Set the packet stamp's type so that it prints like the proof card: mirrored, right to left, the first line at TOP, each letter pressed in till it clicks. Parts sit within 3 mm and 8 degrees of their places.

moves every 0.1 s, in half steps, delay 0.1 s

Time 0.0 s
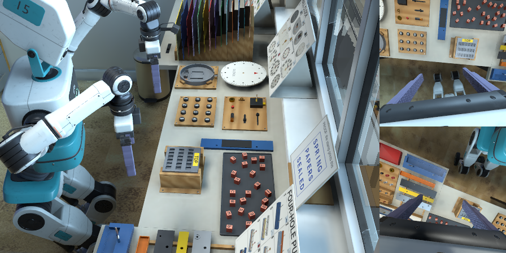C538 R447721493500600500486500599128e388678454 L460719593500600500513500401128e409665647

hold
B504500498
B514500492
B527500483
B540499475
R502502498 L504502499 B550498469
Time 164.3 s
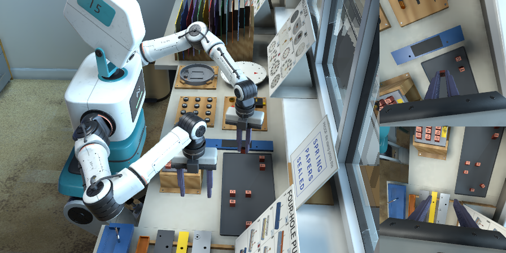C538 R494754486500600500599500490070e437709441 L536780565501600500592499461017e499691627

L427466499502588502500e491480527
L427472499502588500500e492484523
L425476496500588500500e494488519
L427482497500588502500e497492518
L427488499502590502500
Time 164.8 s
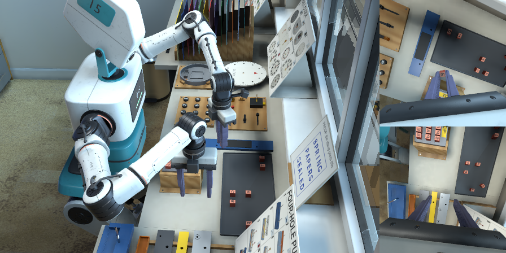C538 R494754486500600500599500490070e437709441 L516771564501600500533499405017e497685635

L427494499502590502500
L427498497500588502500
L427500497500588500500e502502500
L425500496500588500500e501500494
L425500496500588500500e501504492
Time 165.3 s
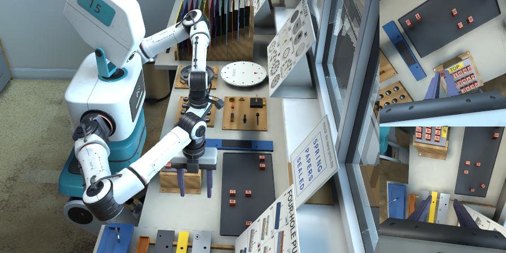C538 R494754486500600500599500490070e437708441 L496769563500600500450500413017e497685637

L427500499502588502500e504510489
L429500499502588502500e505510485
L435500498500586500500e505510483
L443502498500580500500e506512481
L460508499500558502500e505512485
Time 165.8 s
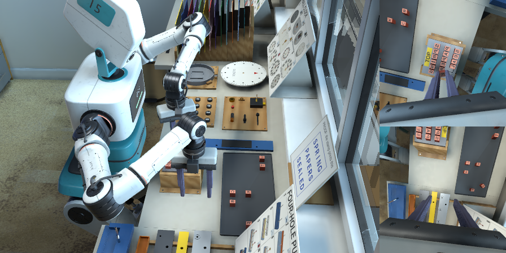C538 R494754486500600500599500490070e437708441 L477769563501600500402501479017e498687633

L476514498500536502500
L490520498500518502500
L496522501
L500520502
L500514500
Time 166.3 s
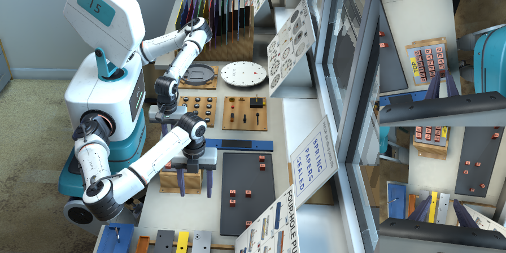C538 R494754486500600500599500490070e437708441 L470773563499600500401499511017e499690630

L500508500
hold
hold
hold
L502502498
L502504498
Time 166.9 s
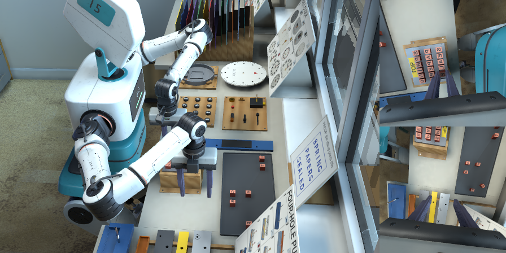C538 R494754486500600500599500490070e437708441 L470775563499600500401499510018e500691630

L500506500
L500508500
L500510500500500498500
L500510500
L500510500
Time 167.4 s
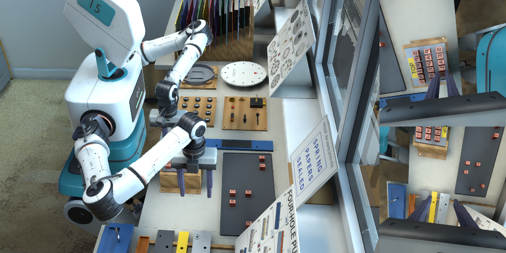C538 R494754486500600500599500490070e437708441 L470777563500600500401500510018e500692629

L500510500
L500510500
L500514500
L500516500
hold
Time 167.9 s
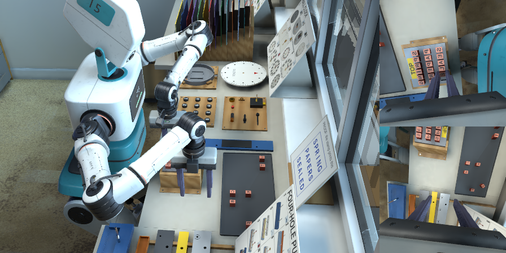C538 R494754486500600500599500490070e437708441 L470778563500600500401500510018e500693629

hold
L500508500
L500504500500500500510
L500502500500500500507
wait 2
R502500500500500500460 L500498500
R514508503500506500460 L500482500
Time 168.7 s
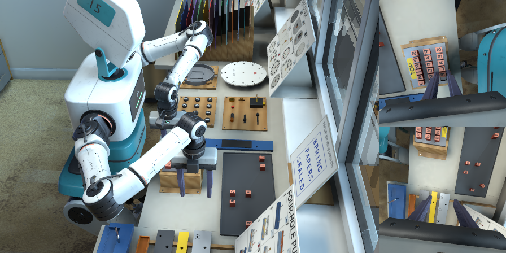C538 R494754486500600500599500490070e437708441 L470779562500600500401500510025e500693629

R529518506500512500460 L502466502500500500540
R555532510500522500500 L508470514500500500540
R581544513500530500466 L516482532500500500540
R595552516500532500500 L529486560500500502540e496496577
R597554516500532498500 L543484585500500502524
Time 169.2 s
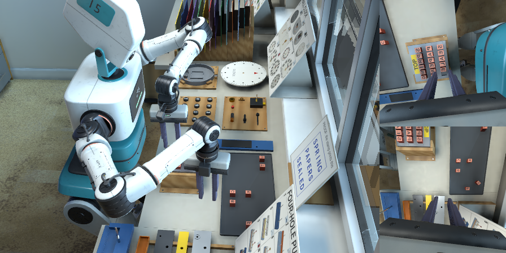C538 R505761488499600500597501474030e446709445 L472773566501600500401501510046e500691634

R597554516498534498500e566504541 L549480599500500500500
R599556516498534498500 L550478603
R601556517498534498500 L551478605
R597554516500534498500 L551478605
R589548515501532496500 L551476605e440514603
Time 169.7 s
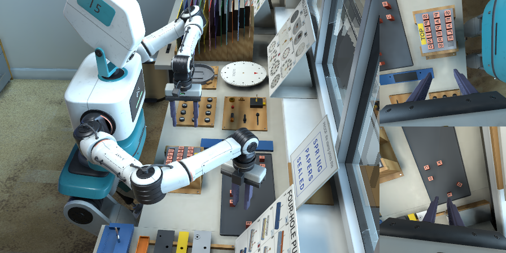C538 R532776492499600500584501445027e466711458 L485767592500600499401500510070e493694667

R575542512499530496500 L551476605
R553530508498522498500 L552476603
R534520504500514498500 L554476604
R518520501 L553476606
R506524501 L552476603
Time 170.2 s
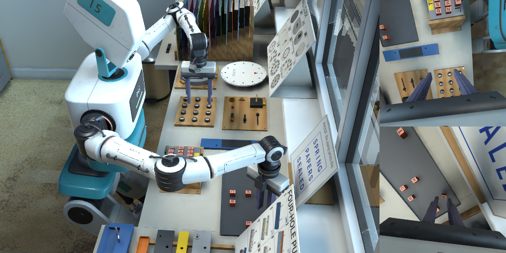C538 R549786495499600500569501427027e479716471 L499761620500600499401500510070e476700692

R502516500498500498500 L547478594
L540482581e467508522
R500500500 L530488557
L518492534
L509496516
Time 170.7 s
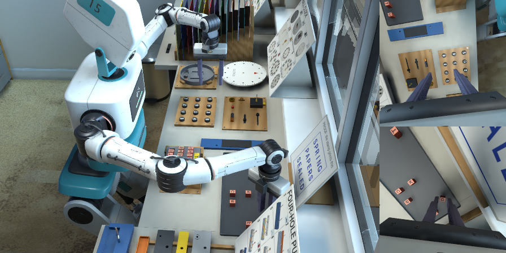C538 R550789495500600500568500427027e479718472 L510756643499600499401500510070e465705701

hold
hold
hold
R500510500
R500518500
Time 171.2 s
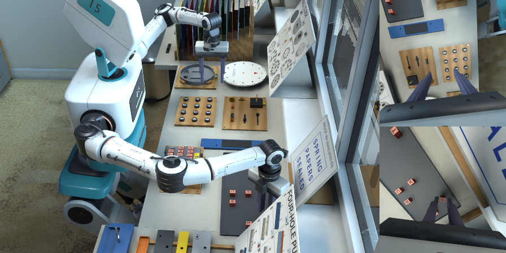C538 R550789495500600500568500427027e479718472 L512755645500600500401500510070e465705701

R500524500
R502522500
R502516500
R500510500
hold
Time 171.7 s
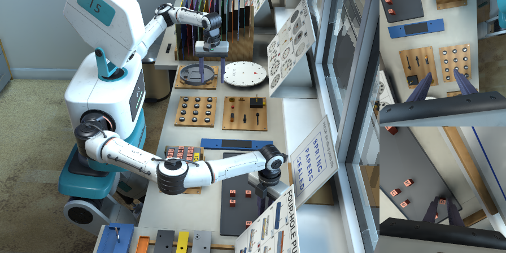C538 R550794495500600500568500427027e479720472 L512755645500600500401500510070e465705701

R500502500
hold
R500500500500500500472
hold
hold
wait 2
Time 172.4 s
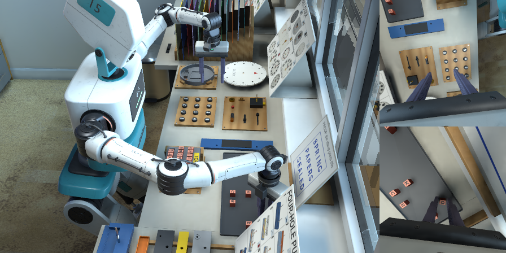C538 R550795495500600500568500427026e479720472 L512755645500600500401500510070e465705701

hold
hold
hold
R500490500
R500476500
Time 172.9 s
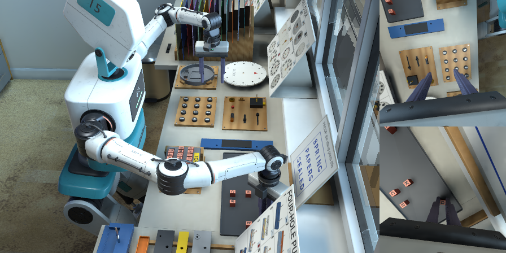C538 R550795495500600500568500427017e479720472 L512755645500600500401500510070e465705701

R500462500
R498456502
R488458510500496500500
R473466523500492500500
R449464545500486502500
